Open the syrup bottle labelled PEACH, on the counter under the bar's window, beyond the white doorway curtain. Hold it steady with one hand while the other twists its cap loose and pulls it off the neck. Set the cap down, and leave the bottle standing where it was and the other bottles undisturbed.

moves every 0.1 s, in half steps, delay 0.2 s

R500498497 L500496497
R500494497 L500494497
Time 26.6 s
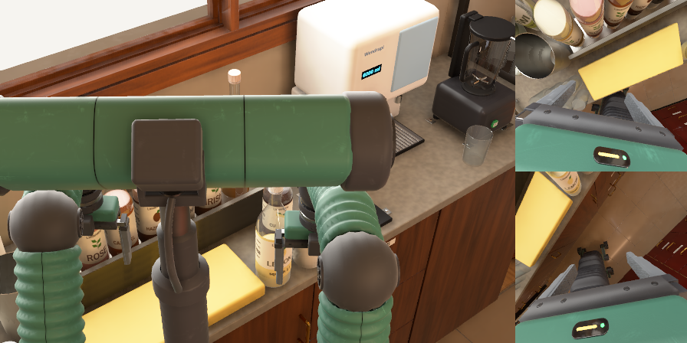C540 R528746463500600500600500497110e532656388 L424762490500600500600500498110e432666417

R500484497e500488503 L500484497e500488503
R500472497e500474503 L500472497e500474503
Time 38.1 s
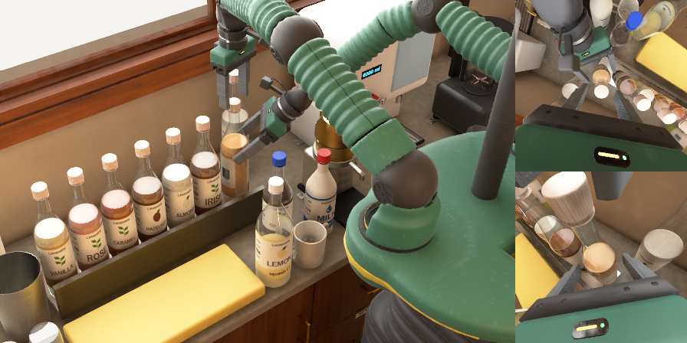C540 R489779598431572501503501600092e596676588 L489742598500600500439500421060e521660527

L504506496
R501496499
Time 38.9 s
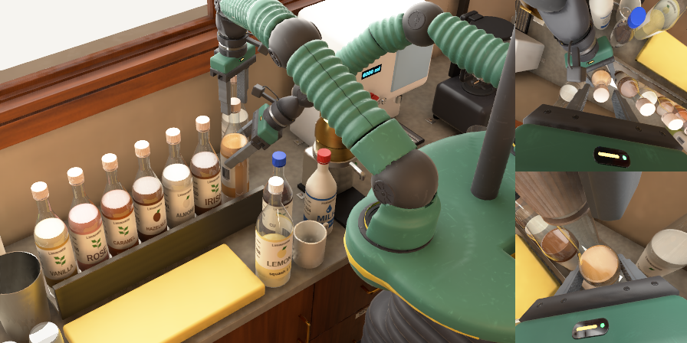C540 R485782598431572502504501600071e592682586 L489745598500600500439501421036e520661527

hold
hold
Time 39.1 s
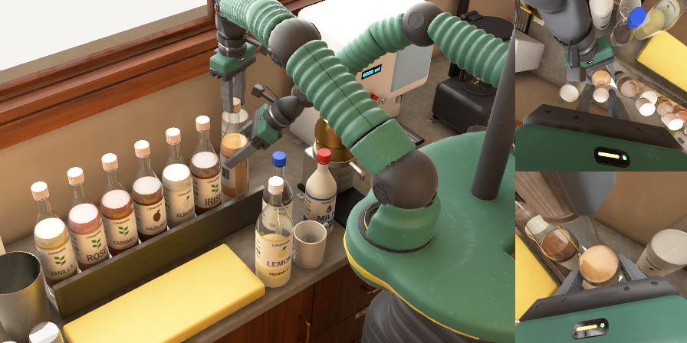C540 R485782598431572502504501600071e592682586 L489745598500600500439500421030e520661527

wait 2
L504496499500496500500
L504496499500488500500
L504496499500468500500
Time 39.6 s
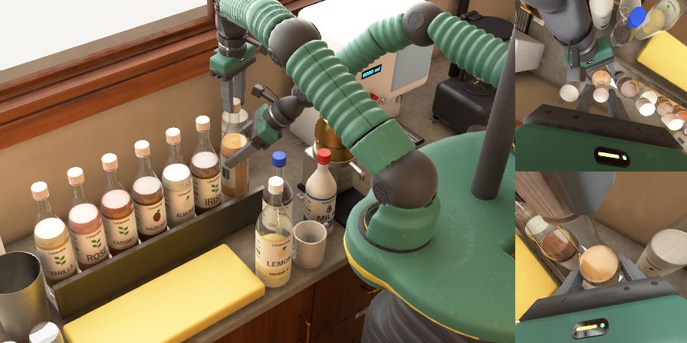C540 R485782598431572502504501600071e592682586 L489745598500600500439500421030e520661527

L503496497500444500500
R501496499 L503496497500416500500
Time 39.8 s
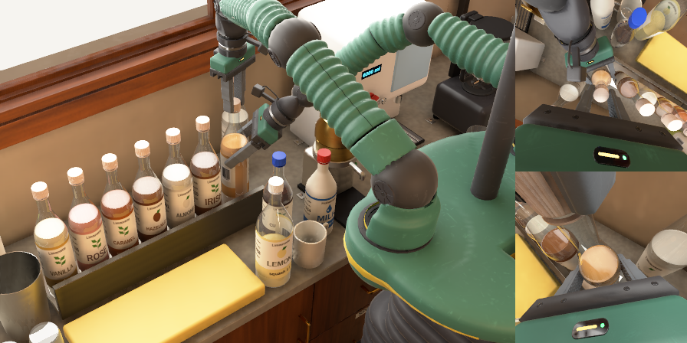C540 R485782598431572501503500600071e592683586 L489745598500600500443500418030e520661527

L503496497500396500500
L504496499500386500500
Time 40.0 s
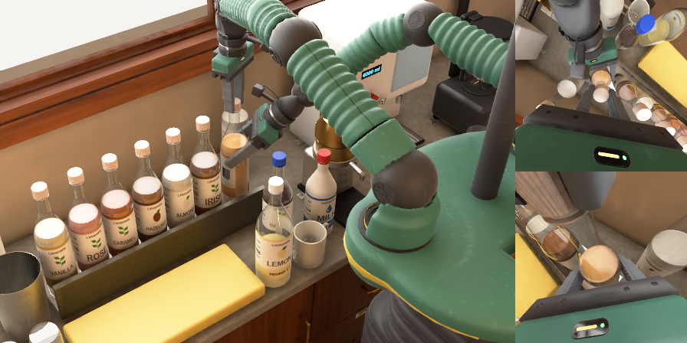C540 R485782598431572501502500600071e592683586 L489745598500600500456500410030e521660527

L504496499500382500500
L504496499499380499500
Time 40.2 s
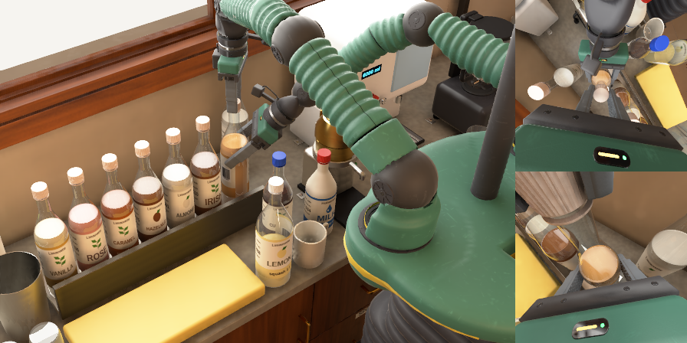C540 R485782598431572502504500600071e592682586 L489745598500600501502501400030e522659528

L504496499499378499500
L504496499500378500500
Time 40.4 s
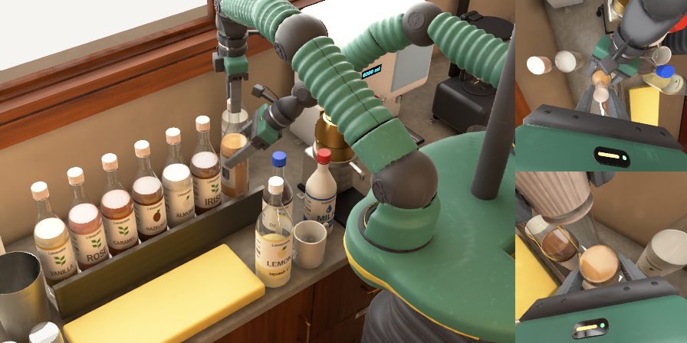C540 R485782598431572502504500600071e592682586 L489745598500600501544501410030e524659529

L504496496500378500500
L504496496499378499500
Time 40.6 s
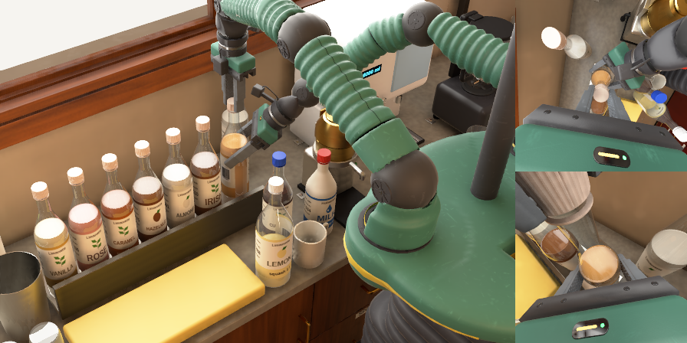C540 R485782598431572502504501600071e592682586 L489745598500600500571500429030e525659530

L503496497500378497500
L504496499500380500500
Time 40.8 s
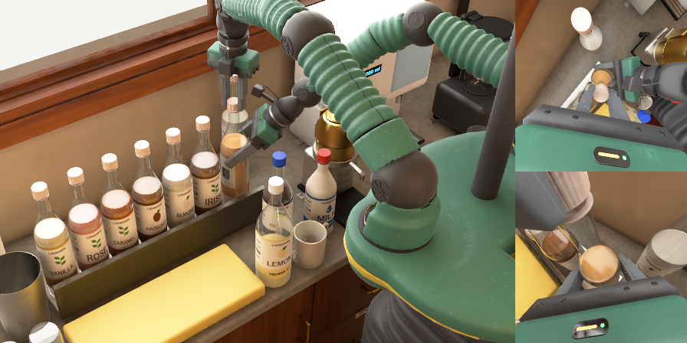C540 R485782598431572502504500600071e592682586 L489745598499600500597501477030e527659531

L506496497500380500500
L506496497501378499500
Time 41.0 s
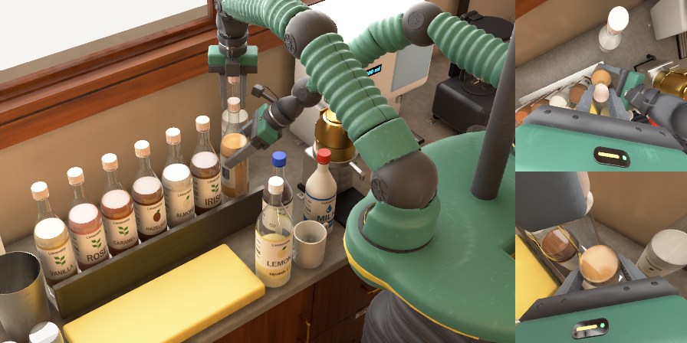C540 R485782598431572502504500600071e592682586 L489745598500600500599500510030e528659531

L504496499501378499500
L504496499501380499500
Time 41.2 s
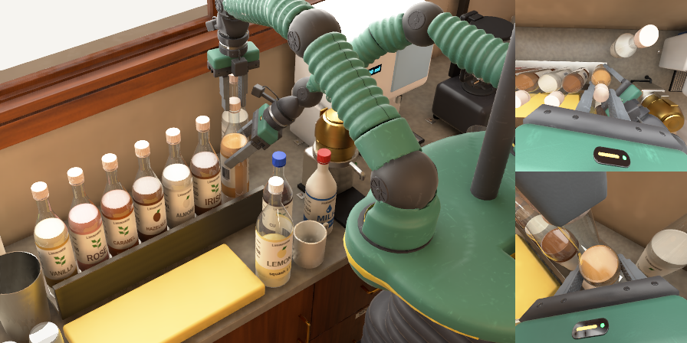C540 R485782598431572502504500600071e592682586 L489745598499600500580501561030e530659532

L506496497501380499500
L504496499501378499500
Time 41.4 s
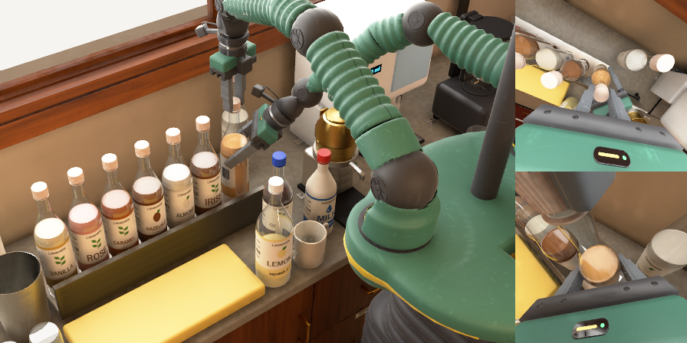C540 R485782598431572502504500600071e592682586 L489745598499600500555500583030e531659533

L504496499501378499500
L504496499501378499500
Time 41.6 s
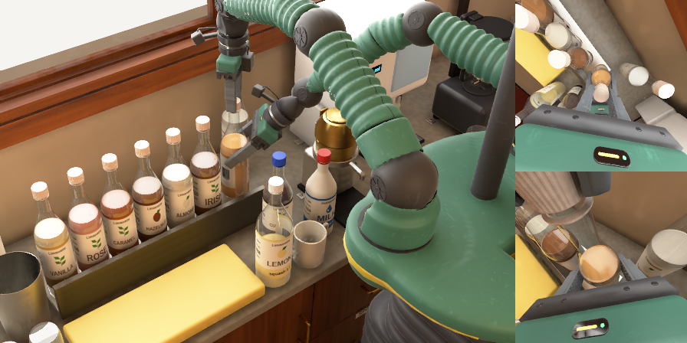C540 R485782598431572502504500600071e592682586 L489745598500600500504500600030e533659534

L504496499500380500500
L504496499500384500500
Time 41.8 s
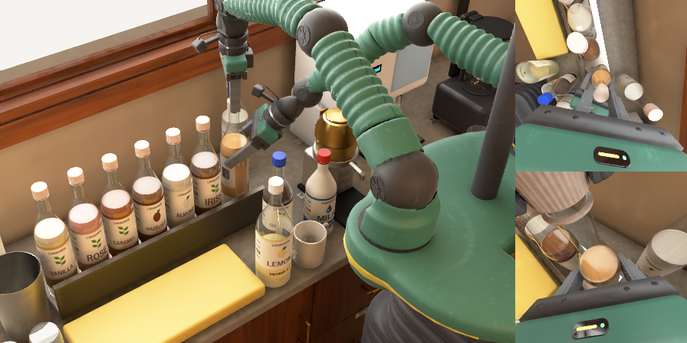C540 R485782598431572502504500600071e592682586 L489745598500600500461500592030e534660535

L504496499501390501500
L504494496501408501500
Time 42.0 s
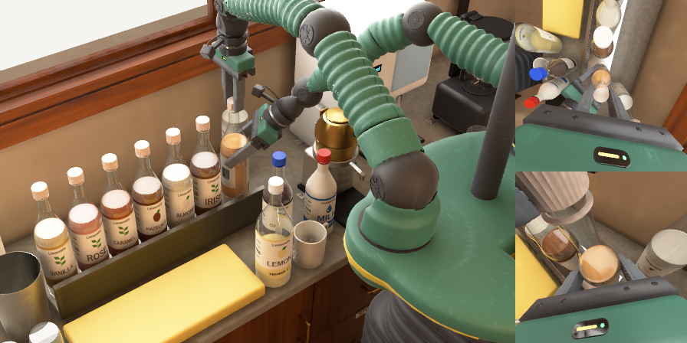C540 R485782598431572502504500600071e592682586 L489745598500600499426500567030e535661536

L503492497500432500500
L503494497500458500500
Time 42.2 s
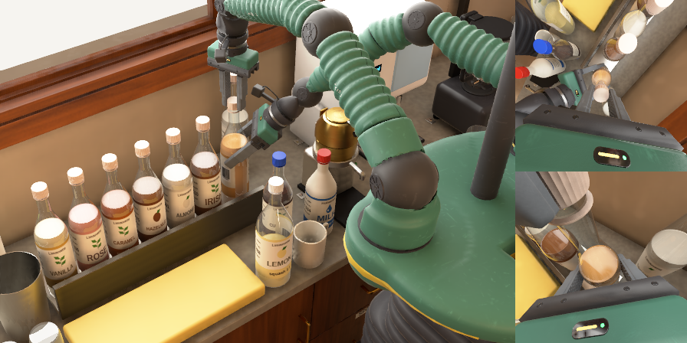C540 R485782598431572502504500600071e592682586 L489744598500600500406500534030e536660536

L503496497500480500500
L503496497500492500500
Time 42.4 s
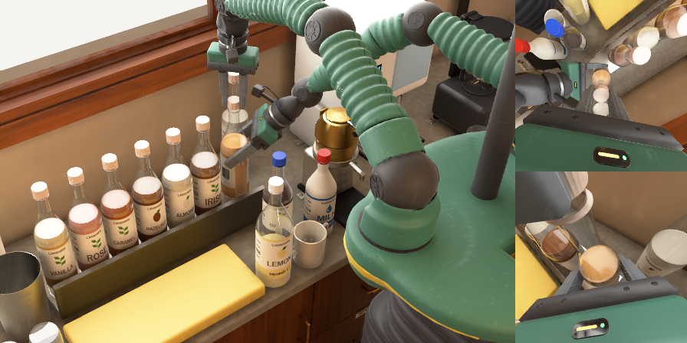C540 R485782598431572502504500600071e592682586 L489744598500600500401500513030e537661537

hold
hold
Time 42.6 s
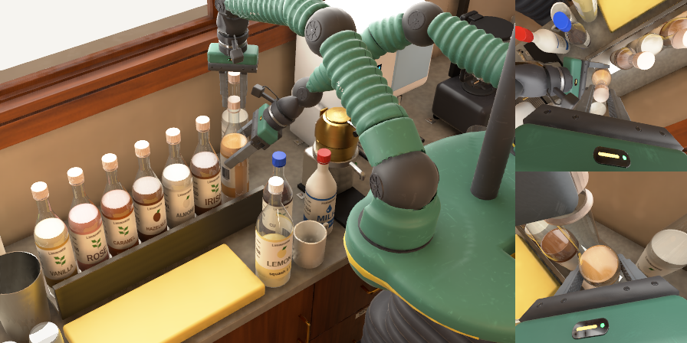C540 R485782598431572502504500600071e592682586 L489744598500600500400500508030e537661537

L503490497
L503482497
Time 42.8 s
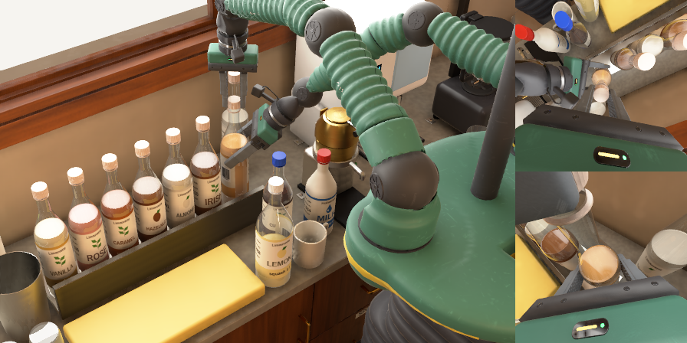C540 R485782598431572502504500600071e592682586 L489744598500600500400500507030e537661537

L503470497
L501462496
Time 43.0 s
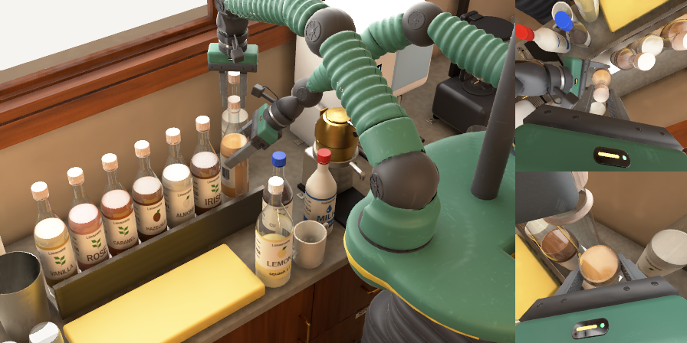C540 R485782598431572502504500600071e592682586 L489743598500600500400500507030e537660536

L501466490
R503496497500500500520 L499476479
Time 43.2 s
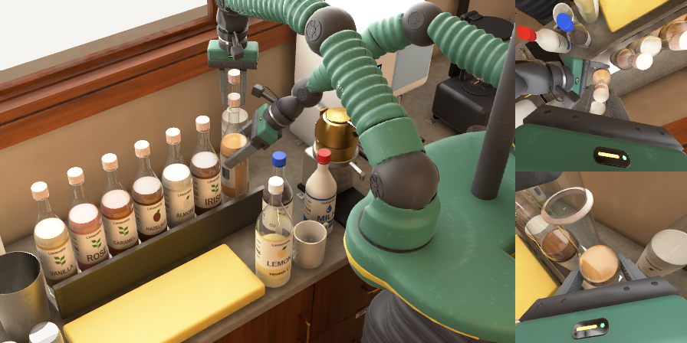C540 R485782598431572502504500600071e592682586 L489740598500600500400500507030e537659536

L492488452
L482494422
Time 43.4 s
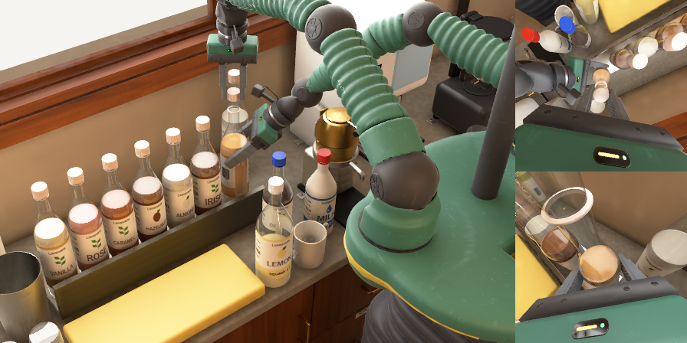C540 R485782598431572502504500600071e592682585 L489737597500600500400500507030e537657535

L475496390
R503496497 L470496370
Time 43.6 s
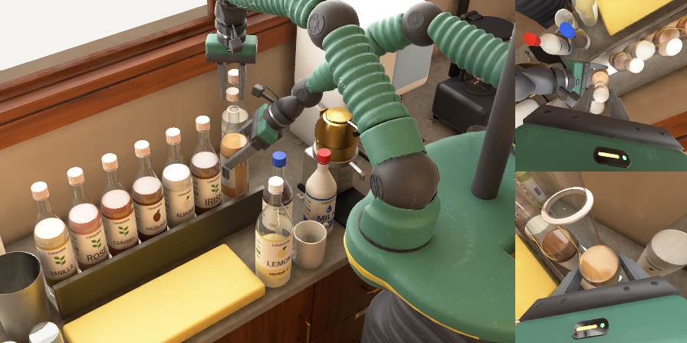C540 R485782598431572502504500600086e592682585 L488736594500600500400500507030e538654534

L468496360
L467496358
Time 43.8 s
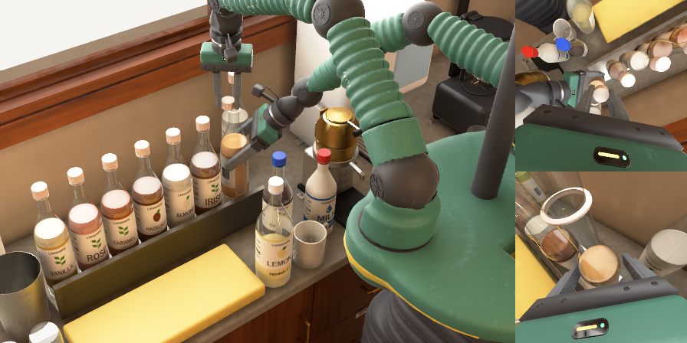C540 R485782598431572502504501600091e592682586 L484736580500600501400500507030e539642525

R504496499 L465496360
R507490499 L467500361
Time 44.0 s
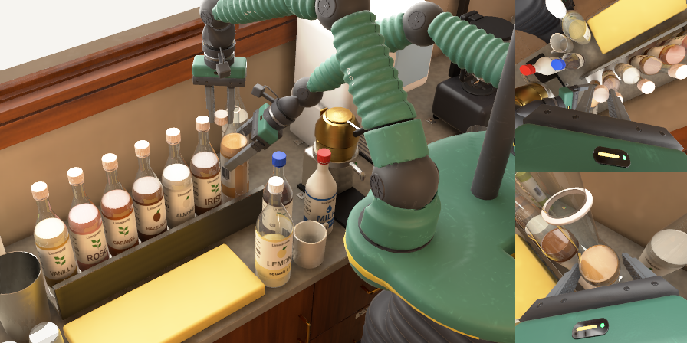C540 R485782598431572502504500600091e592682586 L481736565500600501400500507030e539636519

R518478499 L467516361
R533466499 L467536361
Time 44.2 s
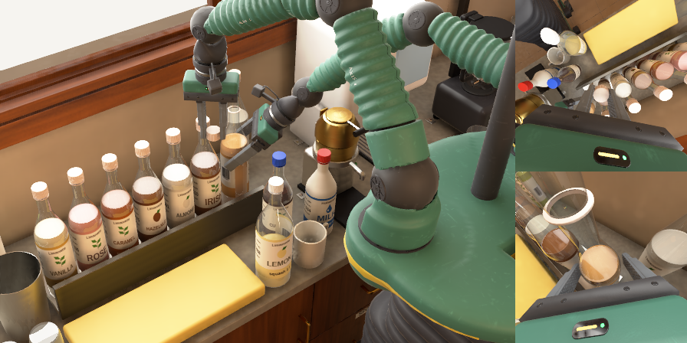C540 R485782598431572502504500600091e592682586 L478736554500600501400500507030e539634516

R550450499 L470568370
R561436496 L475596387
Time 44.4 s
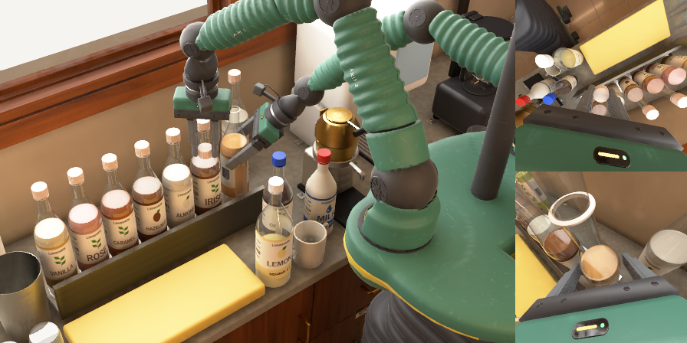C540 R488780598431572503504500600091e594677587 L473739536500600501400500507030e535630508

R569424496 L481616418
R572418496 L489624449
